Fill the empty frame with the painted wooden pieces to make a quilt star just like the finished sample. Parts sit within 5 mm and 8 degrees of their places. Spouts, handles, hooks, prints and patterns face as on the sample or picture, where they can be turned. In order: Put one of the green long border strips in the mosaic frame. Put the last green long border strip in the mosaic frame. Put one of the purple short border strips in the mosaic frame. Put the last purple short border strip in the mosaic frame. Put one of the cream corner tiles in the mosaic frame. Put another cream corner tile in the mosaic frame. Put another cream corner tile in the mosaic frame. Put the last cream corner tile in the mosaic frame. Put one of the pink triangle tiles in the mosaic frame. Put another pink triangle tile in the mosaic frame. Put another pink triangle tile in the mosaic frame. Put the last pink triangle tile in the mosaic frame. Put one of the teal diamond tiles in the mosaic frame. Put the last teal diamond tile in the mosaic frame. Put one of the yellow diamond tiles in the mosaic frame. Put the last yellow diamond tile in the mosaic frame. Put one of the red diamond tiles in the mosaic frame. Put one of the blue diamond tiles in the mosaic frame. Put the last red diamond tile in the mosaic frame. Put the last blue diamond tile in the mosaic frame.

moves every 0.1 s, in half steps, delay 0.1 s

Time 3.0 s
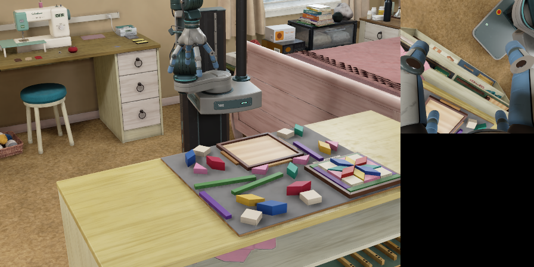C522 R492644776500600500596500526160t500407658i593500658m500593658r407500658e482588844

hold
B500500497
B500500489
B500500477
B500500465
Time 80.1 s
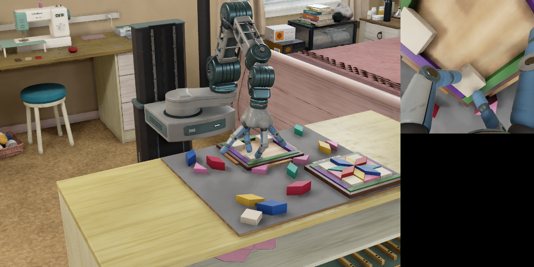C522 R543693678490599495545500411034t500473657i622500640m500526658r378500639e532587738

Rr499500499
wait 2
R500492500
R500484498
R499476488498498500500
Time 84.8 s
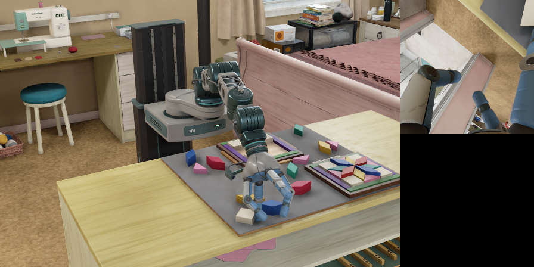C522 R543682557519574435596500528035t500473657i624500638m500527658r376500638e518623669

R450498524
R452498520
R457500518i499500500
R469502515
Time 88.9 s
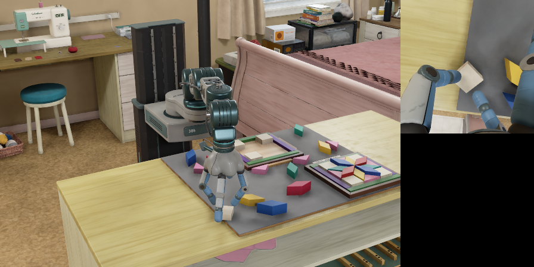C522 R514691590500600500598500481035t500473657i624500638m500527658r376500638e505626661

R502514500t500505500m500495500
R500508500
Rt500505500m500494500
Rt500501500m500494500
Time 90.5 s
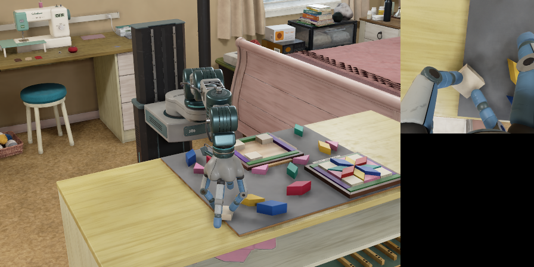C522 R514694590500600500598500479027t500476658i608500650m500523658r393500650e505627661

R500472500t500506497m500491496
R500450500t500505498m500492497r502500501
R505446508500502500500i501500499m500493497r498500499
R512458521500506500500i504500498r495500498e508450519
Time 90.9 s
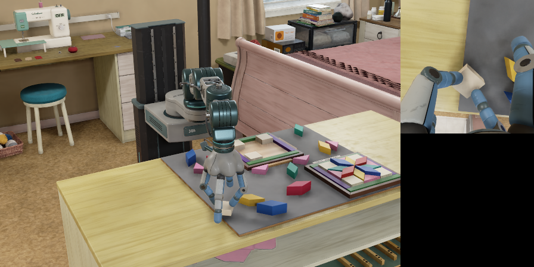C522 R514688590500600500598500479027t500477658i601500654m500523658r400500654e505626661

R526476544500510500500i505500497r494500497
R538490569500516500500t500504498i505500497r495500497
R550498592500522500500i504500498m500494497r496500498
R555498602500526500500i504500498r497500498
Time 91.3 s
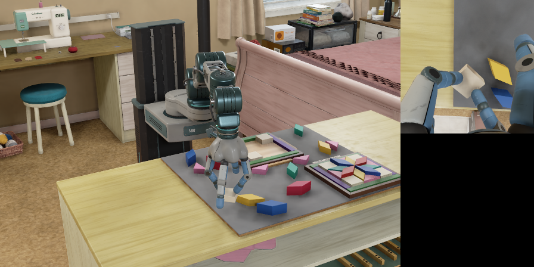C522 R519683598500600500596500472027t500477658i606500651m500523658r394500651e509612670

R555498606502528500500t500504499
R557500606502526502500
R559500605502526502500i501500499r498500499
R557500606502526502500i501500499
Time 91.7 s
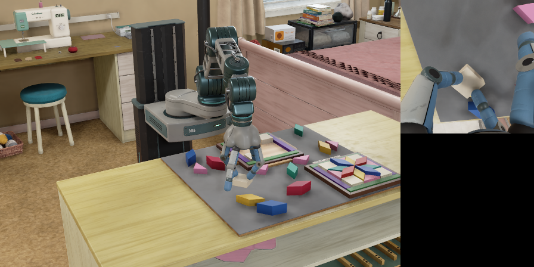C522 R530683620500600499589499454028t500477658i609500649m500523658r391500649e518597688

R555500604502526500500
R557500604502526500500
R559500605502526500500e533478584
R557500604502526500500
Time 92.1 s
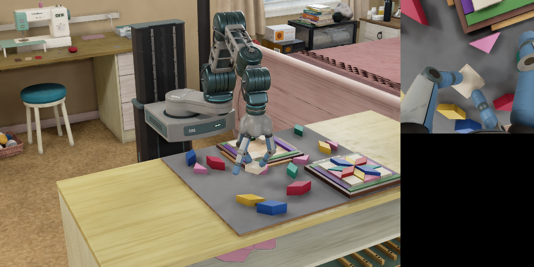C522 R542683642500600499578499438027t500477658i610500648m500523658r389500649e525589706

R557500604502526500500
R555500602502526500500
R557500604502526500500
R559498603502526502500
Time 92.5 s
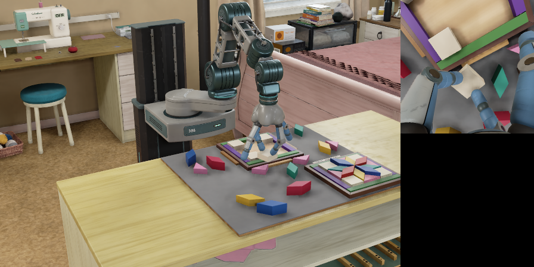C522 R554683664500600500565499424027t500477658i610500648m500523658r389500649e530585724

R555498600502526502500
R550500590500524500500
R538506571500518500500
R526512546502510500500
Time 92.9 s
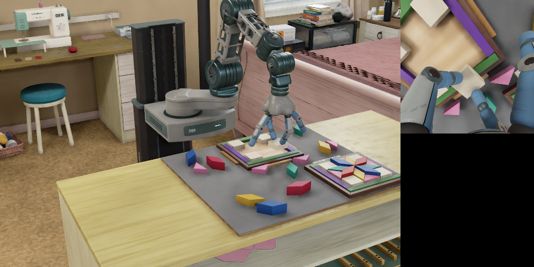C522 R566683684500600499549500413027t500477658i610500648m500523658r389500649e533583739

R514516523502506500500
R505514508
R500510502
hold
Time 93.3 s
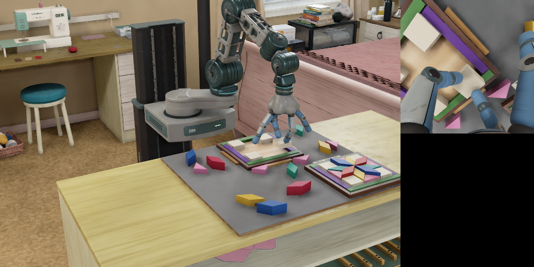C522 R569685691499600500544500410027t500477658i610500648m500523658r389500649e534583741

hold
hold
hold
R500502498
R500508500
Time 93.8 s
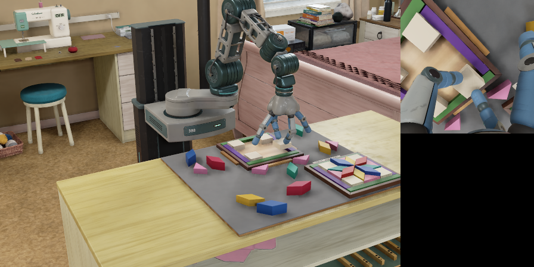C522 R569686691500600500544500410027t500477658i610500648m500523658r389500649e534583741

R498514500
R498520500
R498524500
R500520500
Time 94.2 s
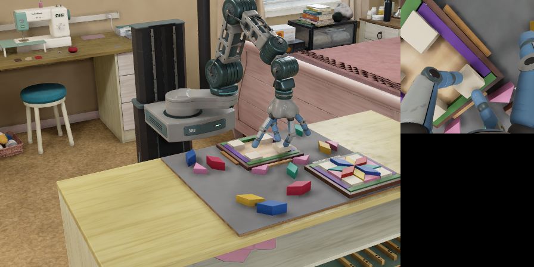C522 R569689691500600500544500410027t500477658i610500648m500523658r389500649e535583740

R500514500
R502508500
R504506500
hold
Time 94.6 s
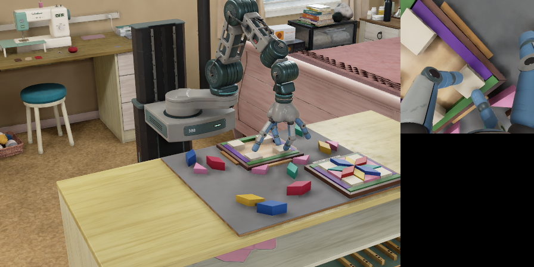C522 R569692691500600500544500410027t500477658i610500648m500523658r389500649e536584738

R502500500i501500500r499500499
R502500498t500502499i504500497m500497499r496500497
Rt500499499i509500494m500501499r491500493
Rt500497500i511500491m500504500r488500491
Rt500497500i510500492m500505500
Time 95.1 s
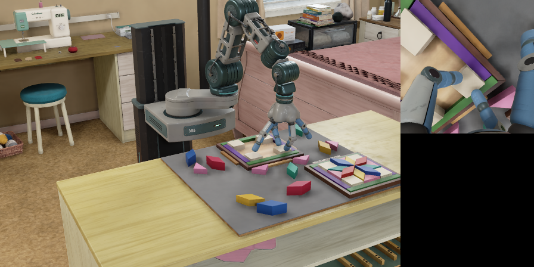C522 R570693691499600500544500410028t500476658i614500646m500523657r385500646e537584738

Rt500497500
Rr498500498
hold
hold
R500490500
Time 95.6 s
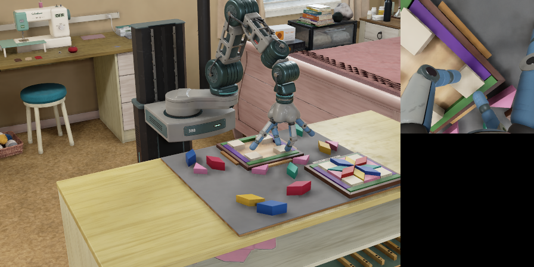C522 R570693691500600500544500410036t500472657i624500638m500528657r376500638e537584738

R502480498t500501500
R511474487500502498500
R524478470500504500500t500505500m500495500
R545486444500506500500t500505500
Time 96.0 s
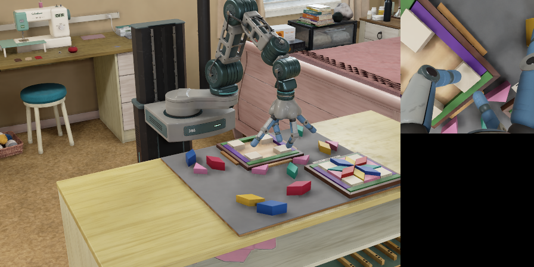C522 R571688689500600500543500410035t500473657i624500638m500527657r376500638e536584739

R560496427500508500500t500505500m500495500
R558504427500510500500t500501500m500499500
R545508442500508500500t500503499i498500502m500495498r502500502
R527508468t500502500i500500499m500497500r500500499
